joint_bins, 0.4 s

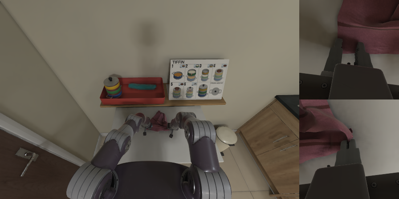R joints 2 74 46 41 5 2 0, 524 -203 41, 30 -1 -95, -12 -99 -3, 2. L joints -20 102 3 45 1 16 -1, 542 16 17, 20 -8 -98, -34 -94 0, 25. Torso joints 892. Base. Head 0 48. Camera 23 -1 1016, 67 0 -74, 0 -100 0

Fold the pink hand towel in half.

128 129 127 128 128 129 128 0 127 133 126 123 126 131 131 40 128 128 128 128 128 128
